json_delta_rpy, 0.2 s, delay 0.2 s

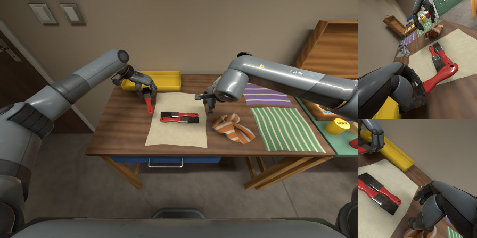R 541 -128 972, 1 0 -100, 100 0 1, 46, tips 17 16 123, 26 79 125, 6 78 124, -15 78 121. L 662 165 929, -1 -1 -100, -26 97 -1, 30, tips 16 -22 124, 25 -69 125, 6 -69 125, -14 -68 121. Base. Head 0 52. Camera 126 1 1415, 62 0 -79, 0 -100 0

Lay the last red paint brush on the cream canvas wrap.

{"right": {"position": {"x": -2.7, "y": -4.6, "z": 0.6}}, "left": {"position": {"x": -6.6, "y": -8.8, "z": 0.6}, "rotation": {"roll": 0.2, "pitch": 0.0, "yaw": 6.1}, "grip": 0.06}}
